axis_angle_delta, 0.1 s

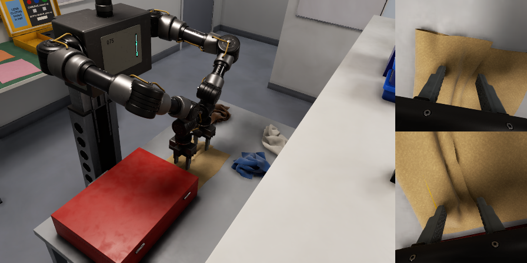R 467 -32 33, 0 0 -100, 100 -2 0, 51. L 464 127 31, 0 0 -100, 100 -1 0, 50. Base. Camera 1002 -835 941, -40 69 -60, 83 55 7

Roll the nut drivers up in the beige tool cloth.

right position: -0.5 0.0 0.0; rotation: -0.03 -0.80 -0.60 0.1
left position: -0.6 0.0 -0.1; rotation: -0.02 0.12 -0.99 0.3
base: 0.0 0.0 0.0
